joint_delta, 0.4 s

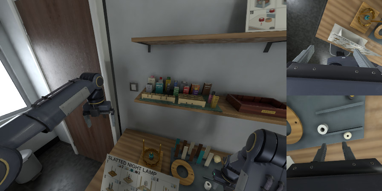R joints 19 27 -31 110 0 32 -18, 324 -466 868, 0 0 -100, -45 -89 0, 43. L joints -20 19 1 63 -20 104 17, 457 185 1260, 0 0 -100, 0 -100 0, 110. Torso joints 543. Base. Camera 65 -5 1591, 91 -5 -41, -5 -100 0

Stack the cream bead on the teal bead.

R659570575454531444347500 B500500500
